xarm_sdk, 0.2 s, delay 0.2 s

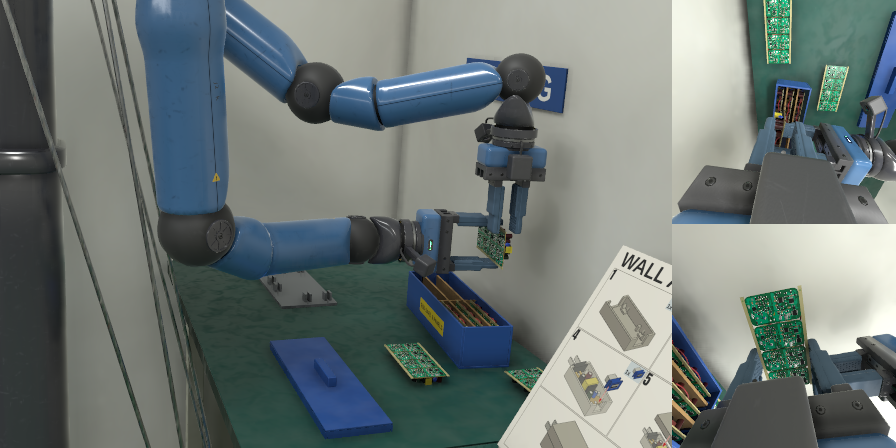R 591 -91 190, 98 -18 0, 0 0 100, 60. L 586 -134 230, 0 0 -100, -99 17 0, 24. Base. Camera -51 -1190 511, 31 92 -24, 95 -31 5
right.set_servo_cartesian([590.9, -91.3, 190.0, 90.1, 0.0, 79.9])
right.set_gripper_position(545)
left.set_servo_cartesian([586.3, -134.3, 230.0, -179.9, -0.1, -99.7])
left.set_gripper_position(219)
base.move(0.0, 0.0, 0.0)

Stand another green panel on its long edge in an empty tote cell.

right.set_servo_cartesian([590.7, -91.3, 190.2, 90.1, 0.0, 79.9])
right.set_gripper_position(512)
left.set_servo_cartesian([586.3, -133.6, 227.9, -180.2, 0.3, -100.2])
left.set_gripper_position(2)
base.move(0.0, 0.1, 0.0)
